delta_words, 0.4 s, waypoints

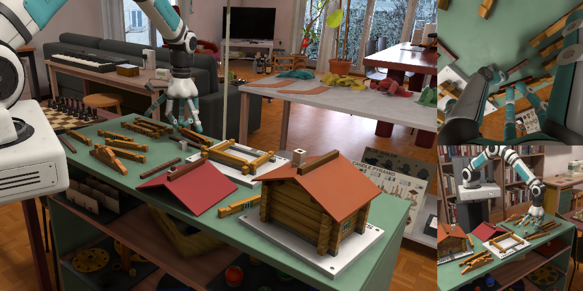R -113 403 1126, -4 100 -5, 61 7 79, 19, tips 0 -18 146, 112 -36 130, 10 15 146, -10 14 146, -112 -37 129. Base. Camera 470, 1 39 92, 100 -3 0

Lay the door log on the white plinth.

R left 103 down 19 away 128 tipnear 2 tipleft 2 open 3t500498501i501499499m501501501r499502501l499500499 B500500500
